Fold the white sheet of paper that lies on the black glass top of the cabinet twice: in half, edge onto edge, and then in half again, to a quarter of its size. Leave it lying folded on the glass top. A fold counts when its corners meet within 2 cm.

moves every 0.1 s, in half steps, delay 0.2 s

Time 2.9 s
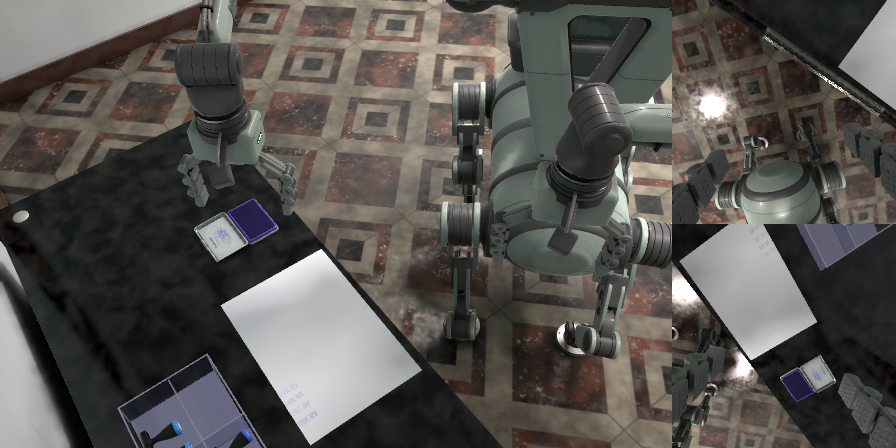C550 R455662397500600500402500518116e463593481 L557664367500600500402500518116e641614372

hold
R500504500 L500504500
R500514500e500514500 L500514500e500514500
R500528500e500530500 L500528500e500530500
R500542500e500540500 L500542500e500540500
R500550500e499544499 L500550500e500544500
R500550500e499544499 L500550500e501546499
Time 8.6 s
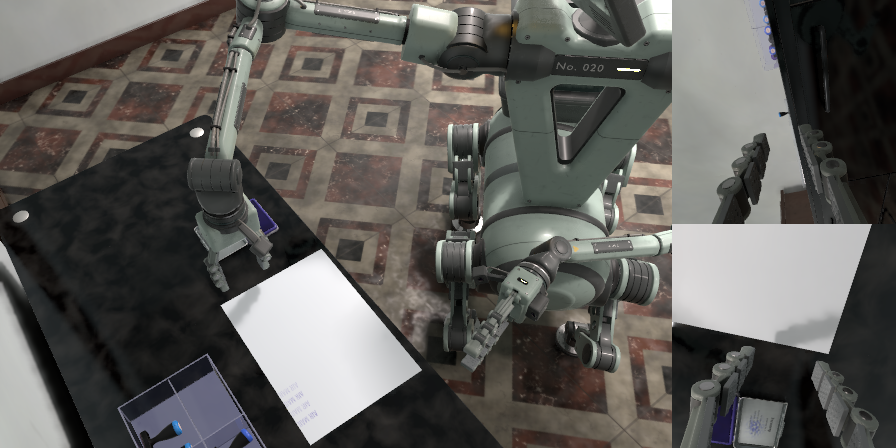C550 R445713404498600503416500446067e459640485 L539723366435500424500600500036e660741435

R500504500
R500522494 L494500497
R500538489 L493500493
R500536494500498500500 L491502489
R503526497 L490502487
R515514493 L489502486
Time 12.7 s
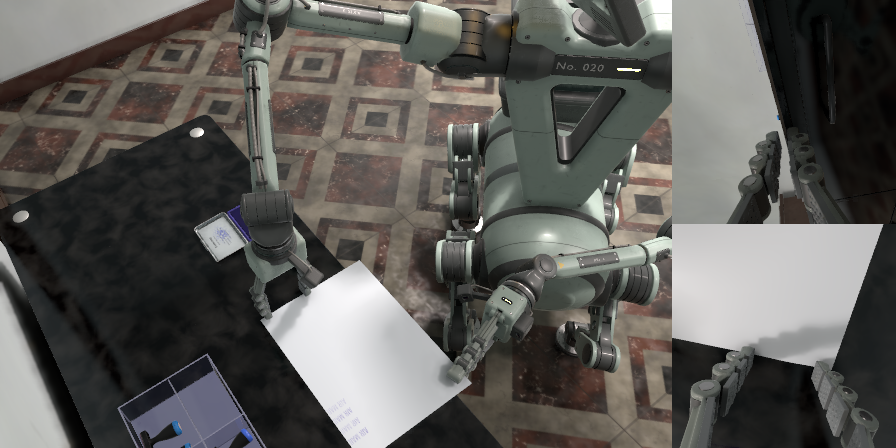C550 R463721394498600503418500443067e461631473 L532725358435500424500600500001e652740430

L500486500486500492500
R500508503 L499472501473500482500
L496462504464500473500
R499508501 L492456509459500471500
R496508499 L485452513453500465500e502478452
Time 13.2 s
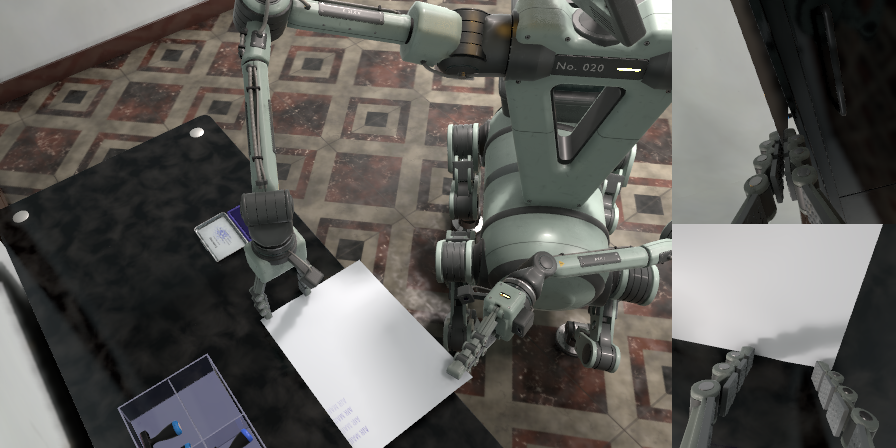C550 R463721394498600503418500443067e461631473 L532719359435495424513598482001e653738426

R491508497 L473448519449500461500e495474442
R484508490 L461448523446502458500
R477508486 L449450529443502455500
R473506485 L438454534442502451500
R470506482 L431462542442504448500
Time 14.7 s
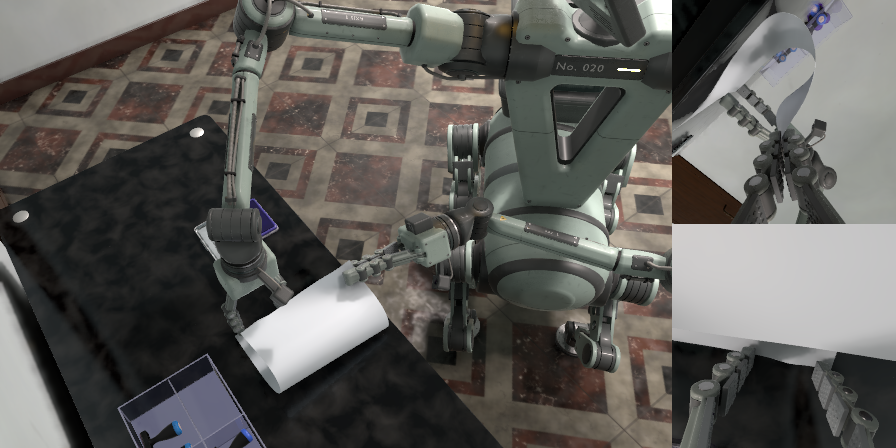C550 R452721387498600502418500443063e462630465 L490706396410500457535442427001e624702389

L486544520469514469500
L490540513472514475500
L494536506477512480500
L497530500483508483500
L499522499490504490500
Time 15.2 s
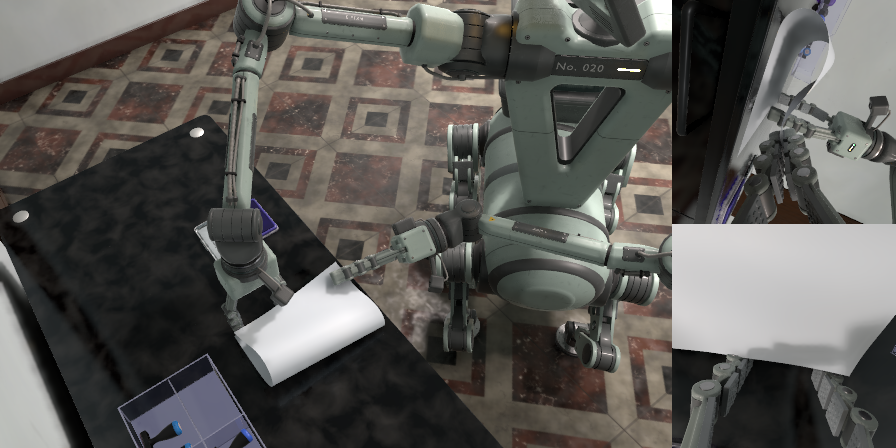C550 R452721387498600503418500443066e462630465 L487718401407513466509417445001e618691385

L499514501
L500508503
hold
hold
R497496506500500500538
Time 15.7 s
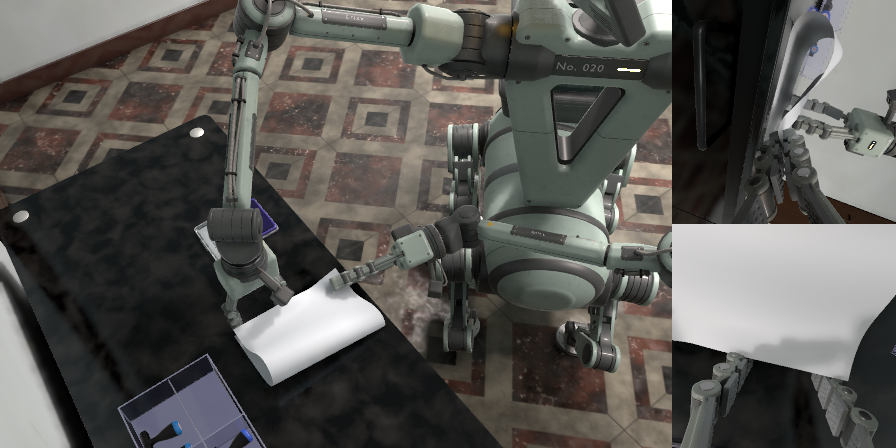C550 R452721387498600503418500443066e462630465 L487721401407515467504414449001e617690384

R494484509 L500504500500502497500
R490470513 L500504503487504493500
R492462517 L500504503473504490500
R510454513499500499500 L499506504460506486500
R533450501 L499506507453508482500
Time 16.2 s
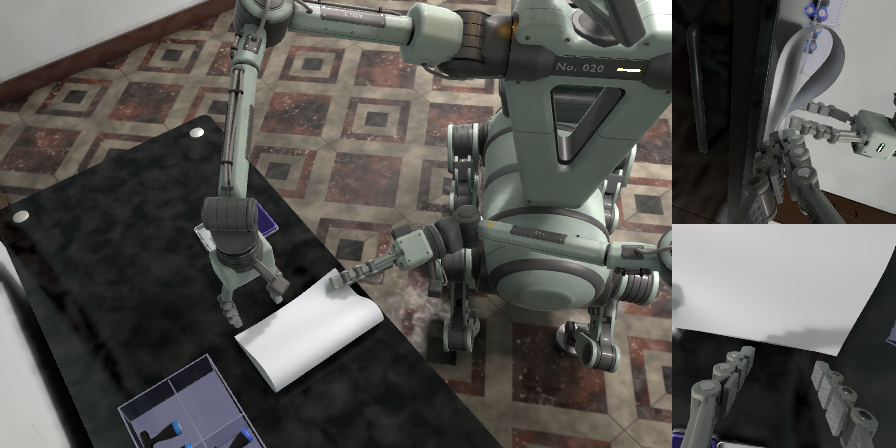C550 R450715390498600502418500443073e461630470 L486721402407515468500409458001e616687384

R548456477 L500506506453508482500
R556468454 L499506504457506483500
R562484443 L499506501474504489500
R565496443499500499500
R572510450497500497500 L501506499499500499500
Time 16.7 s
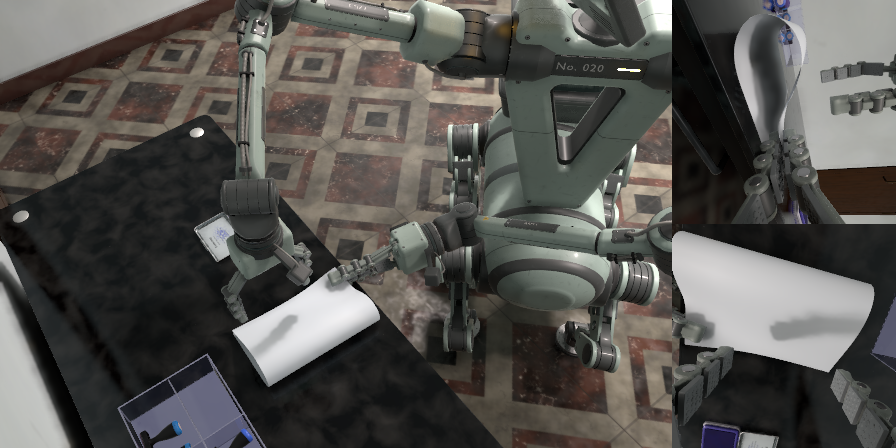C550 R463705382498600502418500443104e465623463 L486721403407515468486401494001e610676383

R575522458
R570538465
R558550473497500497500
R537562477
R517566480
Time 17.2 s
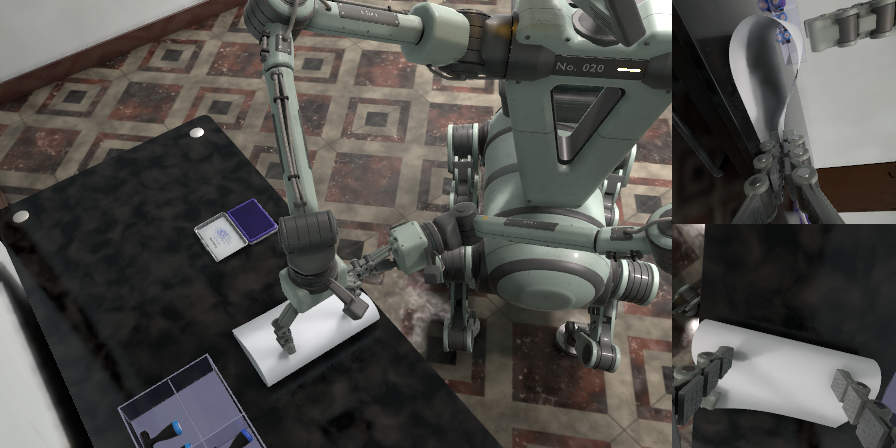C550 R482712371499600501417500444104e471620449 L486721403407515468485401495001e609676383

R506550486
R501530493
R501518496
R500512500
R500506500
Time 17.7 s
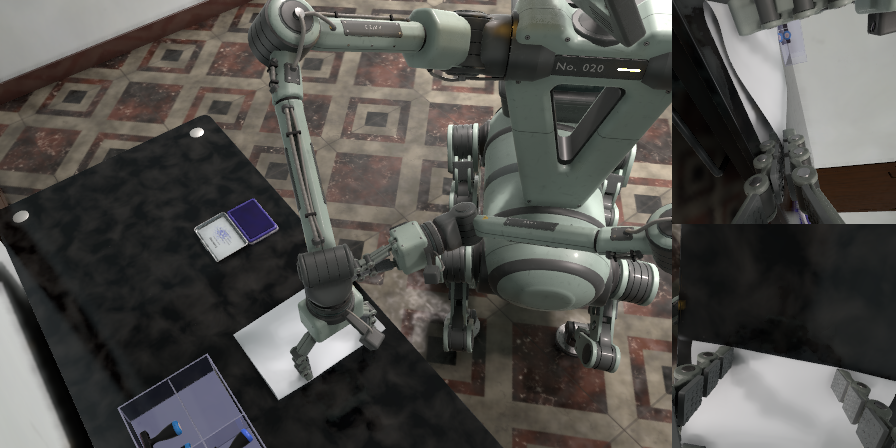C550 R484724368500600500417500444105e472623442 L486721403407515468485401495001e609676383

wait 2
L501500499500500500517
L501494499
L501488499
L501488501
R499506501 L506492503
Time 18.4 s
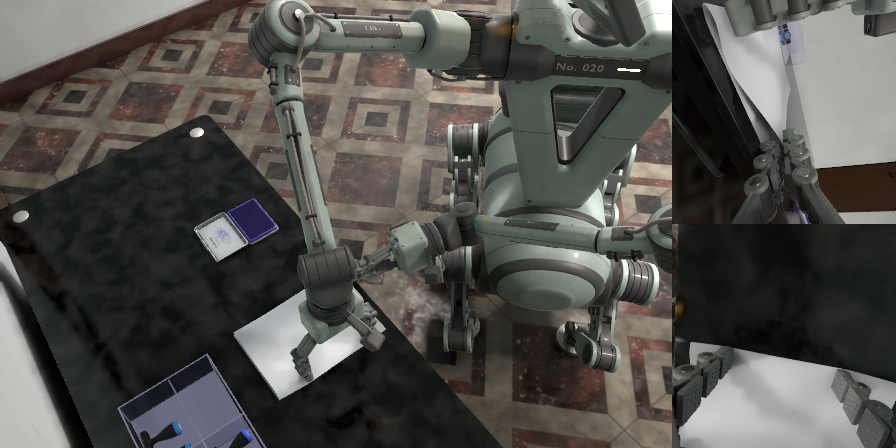C550 R485724368500600500418500443105e472624443 L486720403407515468485401495005e610675383

L514496506
L530496510
R499504501500502500500 L547496515
R499504501500514500500 L555494518
R499504504500528500500 L558490518504498501500
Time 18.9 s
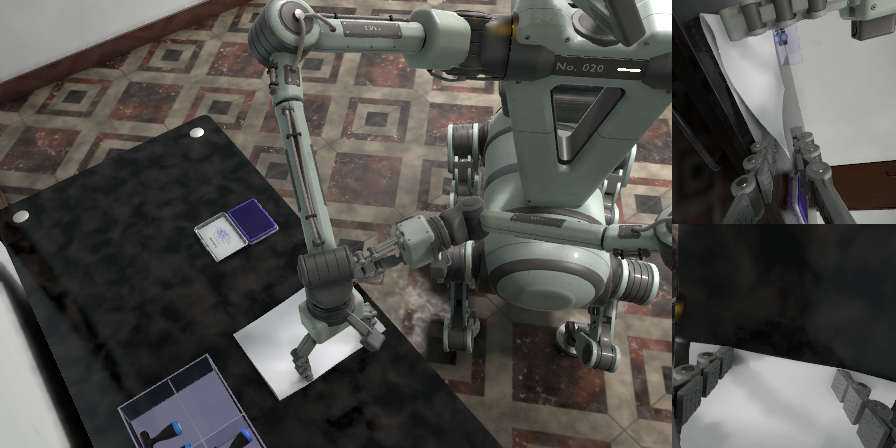C550 R485724368500600500417500444105e472623443 L491718405407515468485401495018e614673381

R500504506500540500500e508486497 L545492505520496514500
R500504506500546500500 L531494491538494529500
R500504506500554500500 L525496483551490539500
R499504507500558500500 L525494483558490546500
R500504508503562500500 L528496480564490549500e560596528
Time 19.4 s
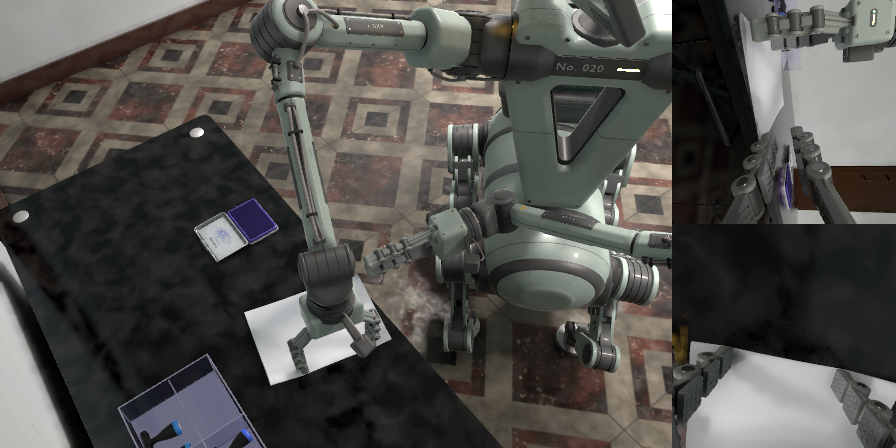C550 R484724369500600499404500473104e473620442 L504716406406509467500403475018e627685379

R500504508503566500500 L530498479568490550500e554592536
R499504507500566500500 L530498479573490555500e547594546
R500504508500566500500 L531500477575488557500e539590555
R501504507500564500500e497500503 L532502476577490559500e532582559
R501504507500560500500 L529504476578490560500e526572562
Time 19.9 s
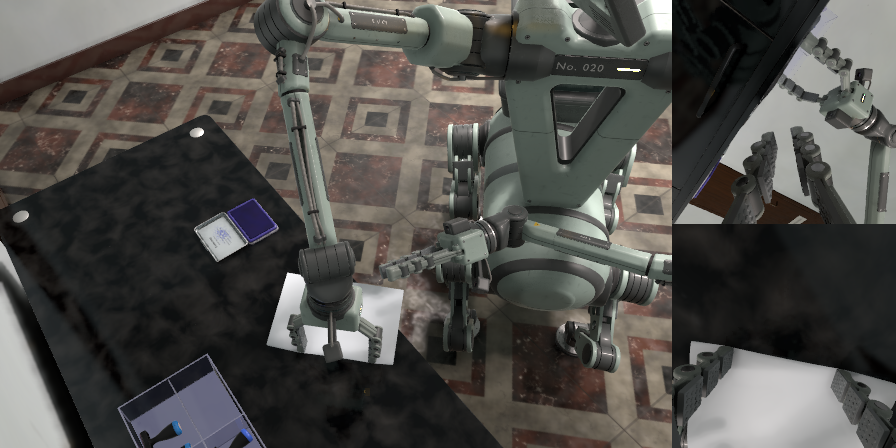C550 R485724370500600500405500531105e476616442 L511715401411489456543447426018e641710389

R499504507500556500500 L529508476580492562500e517564562
R499504507501552499500 L528512474580492562500e515556559
R500504506501544499500e496506504 L527516476577494559500e510548555
R500502503500534500500e489512509 L525514477575494557500e509540554
R500494503500520500500 L524516476574494556500e510534549
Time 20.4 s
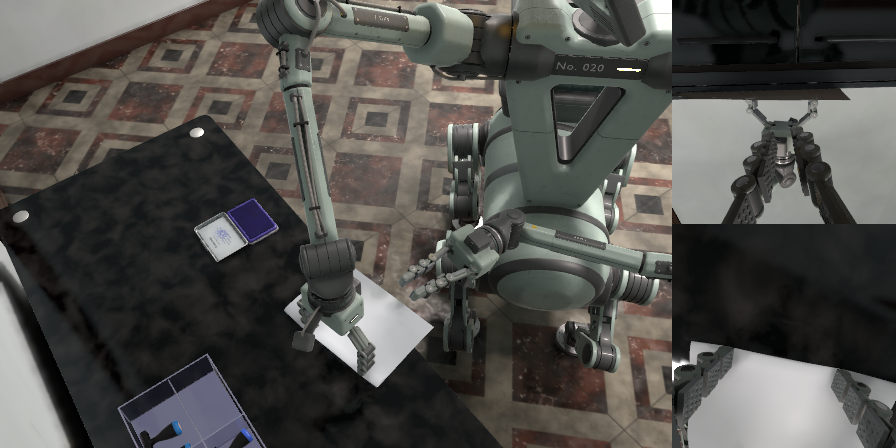C550 R485724372500600500434500575104e476616442 L520717394425482437554537425018e646726405

R500480503 L522516477571496553500
R499466501 L521516479565498550500
R500460500 L518516479561498546500
R500474500 L517516480554498542500
L515514484546500536500
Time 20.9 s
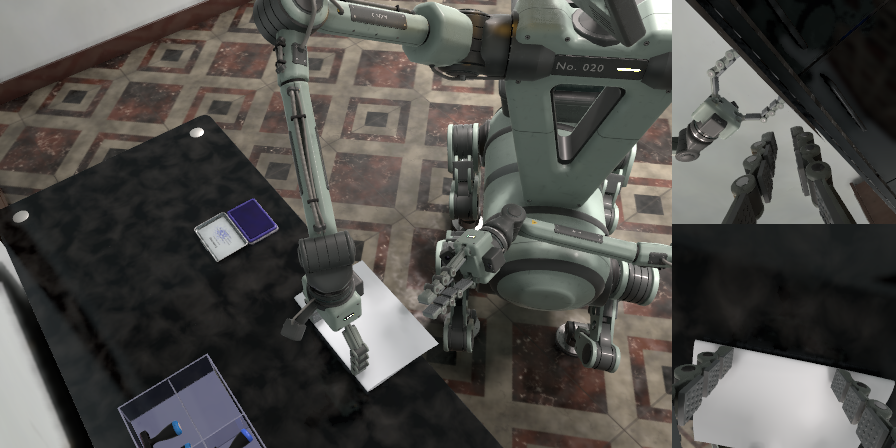C550 R485718372500600500443500582104e475614446 L526721388434493425521594473018e650734417

R500500500 L510510490527500521500
L503502497
hold
L500500500500500500500
L500500500
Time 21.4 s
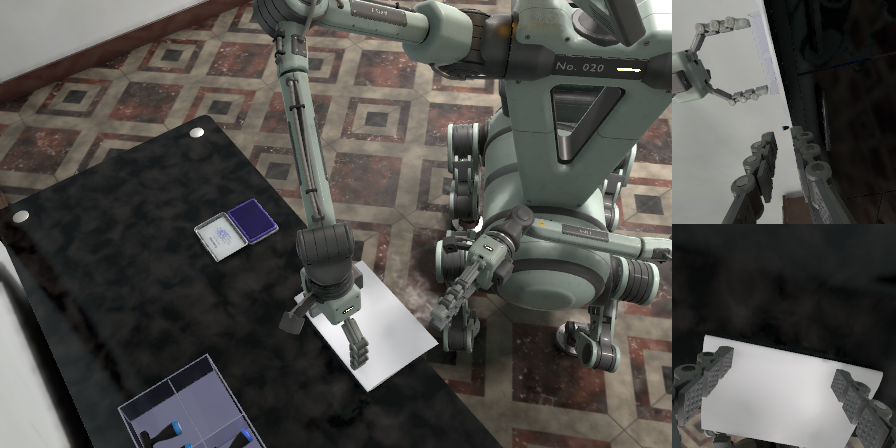C550 R485716372500600500443500582104e475614446 L529724385435500424500600500018e652736421

R500500503500496500460 L500500500500500500530
R494494514500476500460
R488488530500452500460
R486486540503438500500 L499502499
R485486544503432500500 L496504496
R483488548503426500460 L493504493
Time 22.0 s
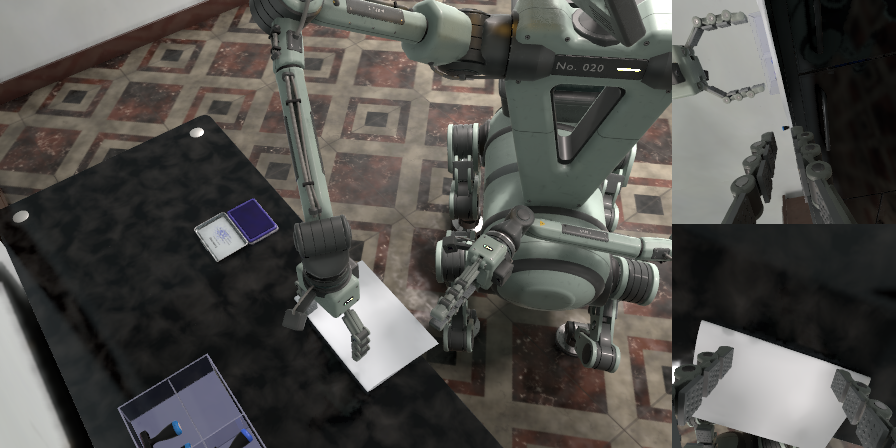C550 R483714377500600500425500566102e471615453 L529724385435500424500600500027e652736421

R482494552503424500460 L491502492
R481502551503422500472 L490504487e489496489
R481508551503422500500 L487504485500498500500e486496489
R483514548504426501500 L486502483
R485516544504430501500 L484500482
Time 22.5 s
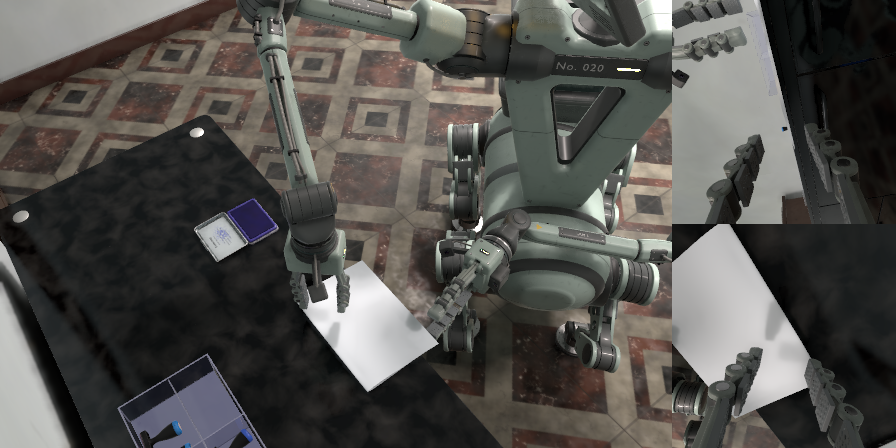C550 R478713390500600501400500500044e464624470 L526725382435500424500600500048e649735419

R486518540503434500500 L483500480
R486520534503444500500 L483500480
R492526520503466500500 L484500482
R499530507 L487500485
R501522501
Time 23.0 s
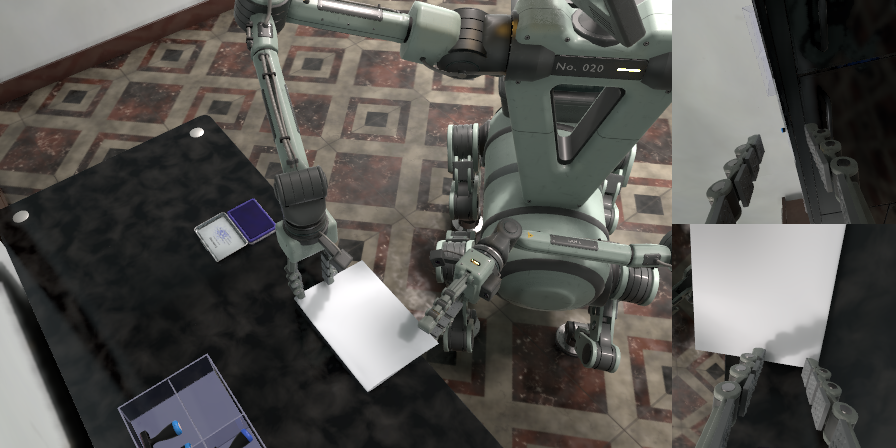C550 R474718401498600503417500444044e460634480 L522725377436500423500600500048e645734417

L497500497
hold
R499508501
L500500500500500500460
L500502500500500500460
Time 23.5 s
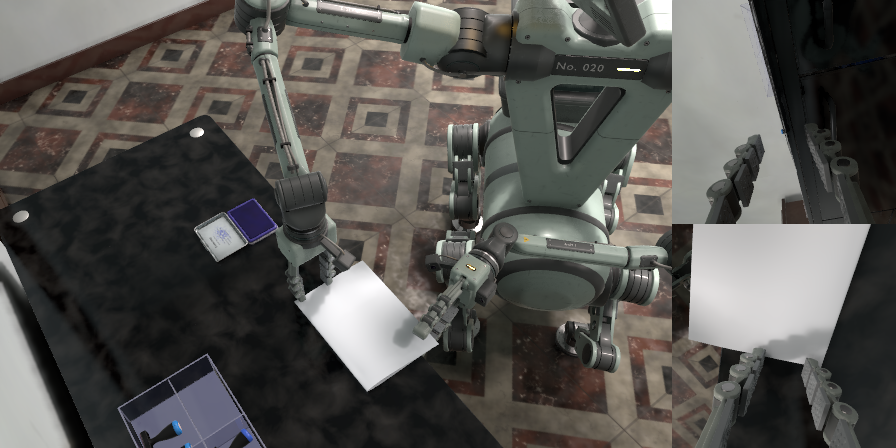C550 R474720401498600503418500442044e460634479 L520725375436500423500600500048e644734417

L500502500500500500460
hold
hold
L500500500501500499460
L500500500501500499468
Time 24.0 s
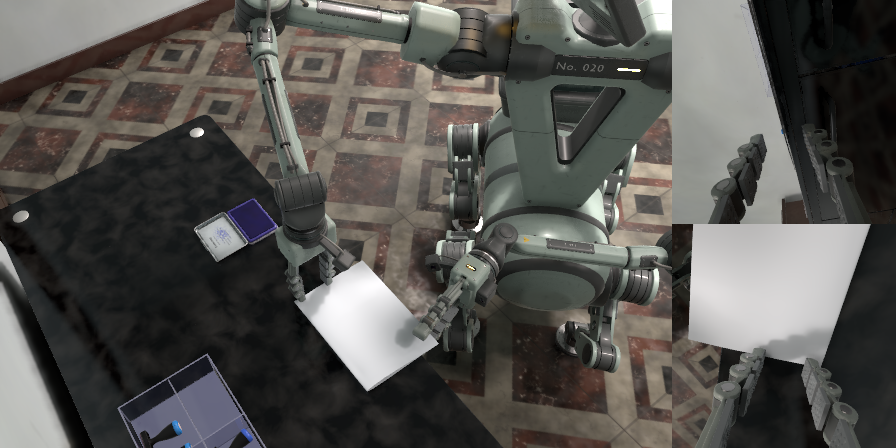C550 R474720401498600503418500442044e460634479 L520725375436500423500600500031e644734417

hold
hold
hold
L500498500496500499500
L500486500484500490500
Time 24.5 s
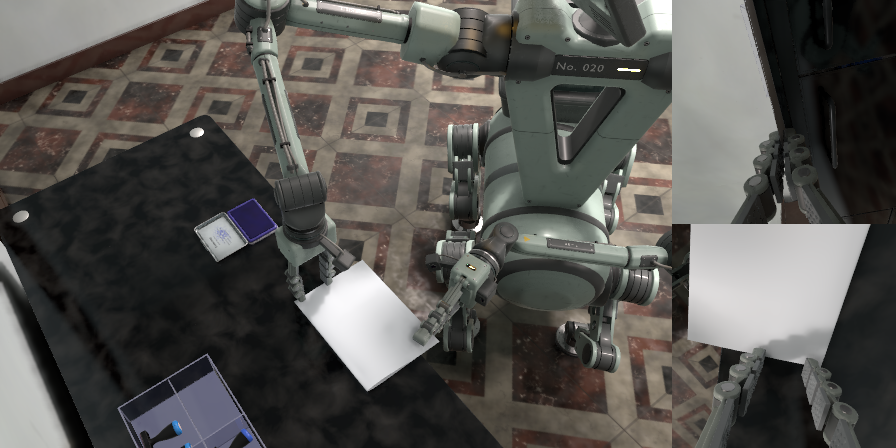C550 R474720401498600503418500442044e460634479 L520725375436500423500600500001e644734417

L499474501472500480500
L497462503462500471500
R497508500 L494454506454500466500e494472458
R494508497 L485448507449500461500
R487508493 L476446507443500455500
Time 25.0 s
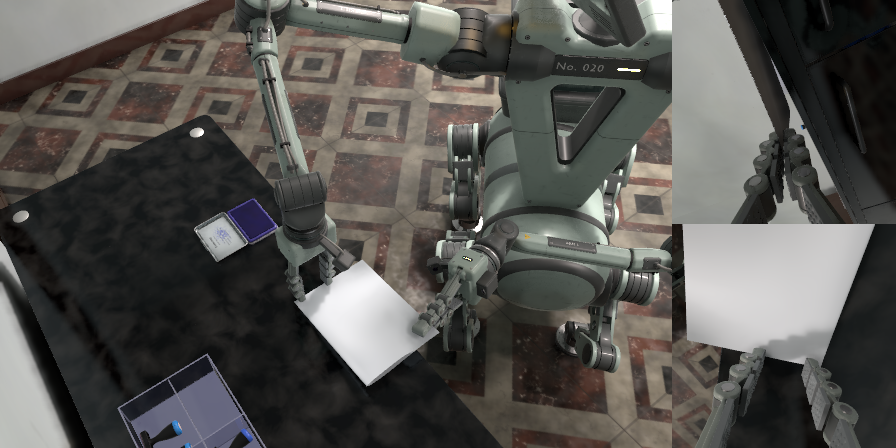C550 R474720401498600503418500442044e460634479 L520716376435492425520594472001e643730410

R479508487 L463448512440502452500
R473508482 L453452513439502448500
R470508479 L444458517436504445500e457438444
R467508479 L439466522437506444500e456428442
R470508482 L438480529439508443500
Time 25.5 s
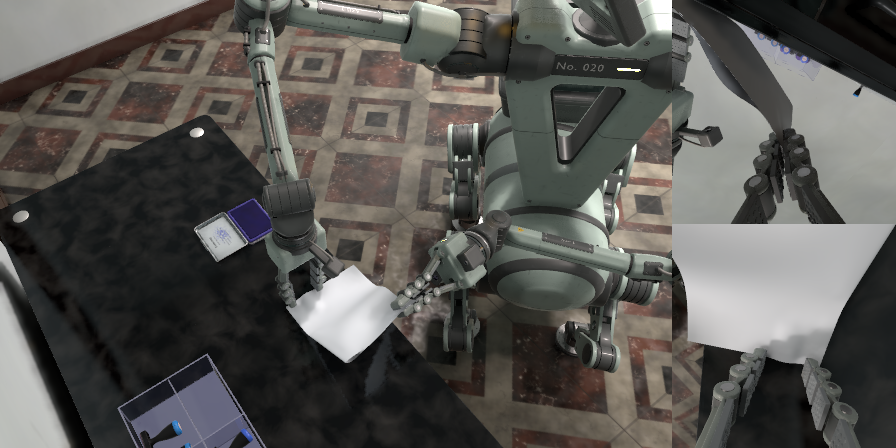C550 R469720397498600503418500442044e460632475 L509703380427482434553546429001e635717397

R476508485 L442492536439510443500
R484508490 L451506541440512444500
L459518544444512445500
L466530543447514448500
L473538538450516451500
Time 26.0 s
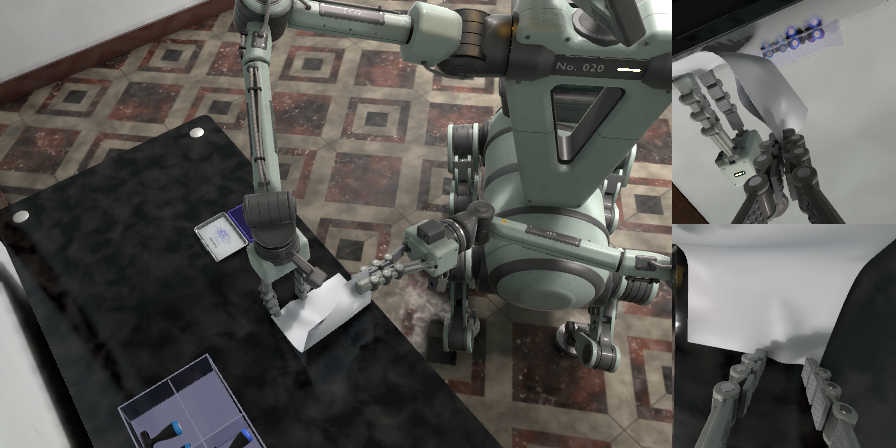C550 R464720394498600503418501442044e461631472 L494701390414491449551471419001e624698386

L479544530454516455500e472430480
L483548523459516459500e472434486
L489546511464516465500
L494544506469514469500
L499538501474512475500
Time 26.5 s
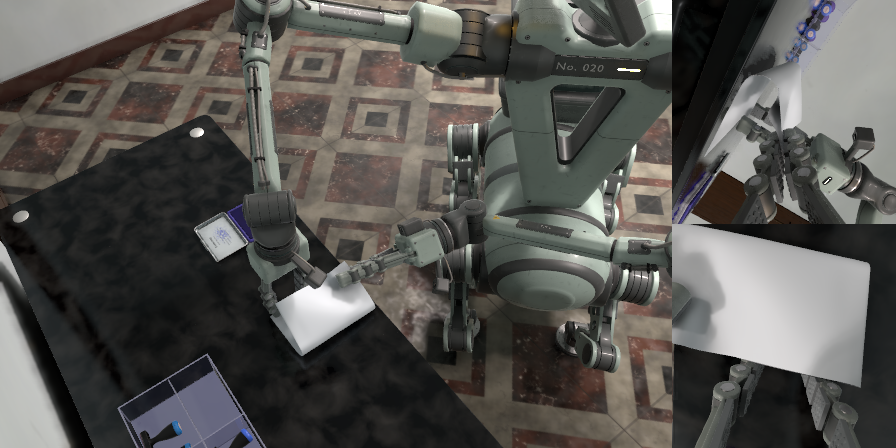C550 R464720394498600503418500442044e461631472 L489713397408508463519425437001e616681381

L499532499480510480500
L499524499489506489500
L499516499
L500510500
hold
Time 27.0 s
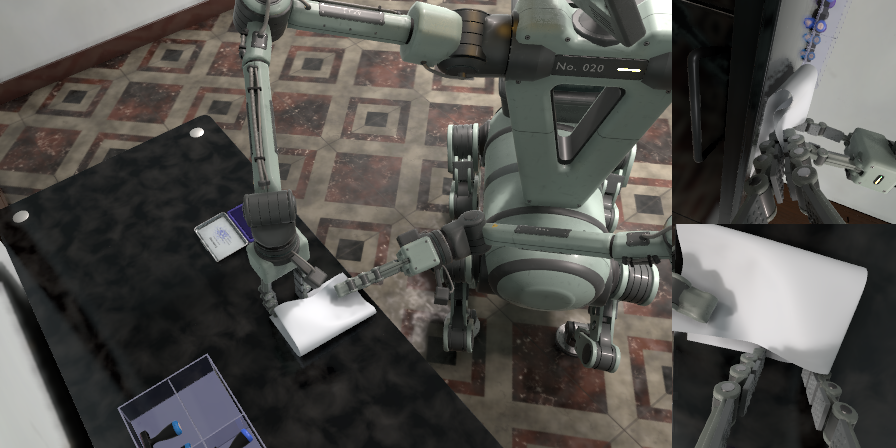C550 R464720394498600503418500442044e461631472 L489720397407516467504414449001e614675381

hold
R497496503500500500540
R494484506500502500540 L500504500499500499500
R492470511499502499540 L500504503483502494500e493492501
R492462517499500499540 L497504506465506488500e492492503
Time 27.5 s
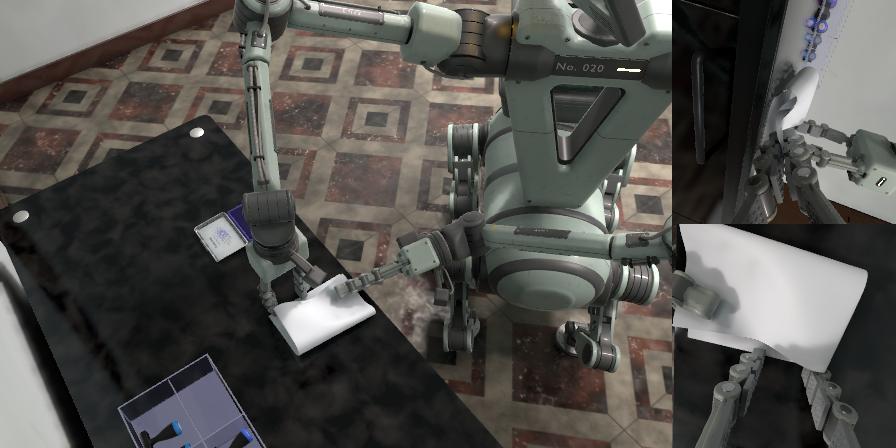C550 R463719394498600503418500443045e461631474 L489720397407515467504414449001e614675381

R506458506499500499540 L497506509447508479500
R524456487500500500532 L499508510435510475500
R535462467500500500500 L499504510426512472500e468456510
R543476453 L497502509425512471500e473458510
R550494449499502499500 L497502509429512475500
